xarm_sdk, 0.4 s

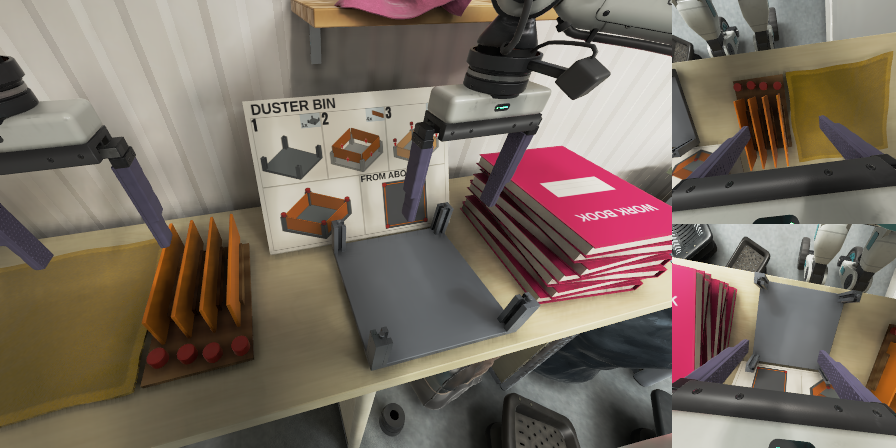R 426 -278 178, 0 0 -100, 0 100 0, 128. L 456 200 185, 0 0 -100, 0 100 0, 128. Base. Head -15 42. Camera 152 -22 436, 72 -19 -67, -26 -97 0
right.set_servo_cartesian([426.0, -277.9, 178.4, 179.9, 0.0, 180.0])
right.set_gripper_position(850)
left.set_servo_cartesian([456.3, 200.1, 185.3, 180.0, -0.2, -179.9])
left.set_gripper_position(850)
base.move(0.0, 0.0, 0.0)
head.move(-15.1, 42.1)

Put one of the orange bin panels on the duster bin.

right.set_servo_cartesian([426.1, -276.9, 179.4, 180.0, 0.0, 180.0])
left.set_servo_cartesian([455.5, 201.5, 185.8, 180.1, 0.0, -179.9])
base.move(8.9, -0.3, -2.3)
